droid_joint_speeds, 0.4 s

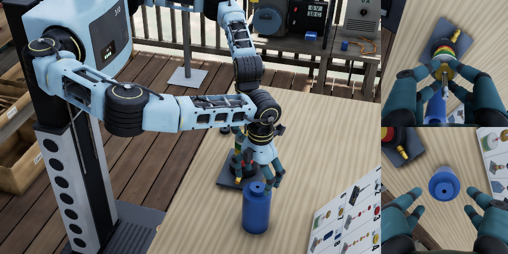R joints 88 26 -100 64 93 -79 64, 584 -174 181, 0 0 -100, 90 -44 0, 73, tips 18 -45 131, 19 45 131, -19 45 131, -19 -45 131. L joints 85 14 -99 77 87 -78 -85, 503 21 158, 0 0 -100, 85 52 0, 11, tips 20 13 130, 19 -14 130, -19 -7 129, -19 6 130. Torso joints 763. Base. Camera 739 -1009 1017, -29 73 -62, 94 34 -4

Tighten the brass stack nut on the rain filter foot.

[0.00, 0.00, 0.00, -0.01, 0.00, 0.00, -0.01, 0.34, 0.000, 0.000, 0.000, 0.000, 0.000, 0.000, 0.000, 0.000, 0.000, 0.000, 0.000, 0.000, 0.03, -0.02, -0.04, -0.02, 0.04, 0.01, -2.13, 1.00, -0.003, -0.002, -0.001, 0.000, -0.003, 0.000, 0.000, -0.001, 0.002, 0.003, -0.001, 0.001, -0.003, 0.000, 0.000, 0.000]
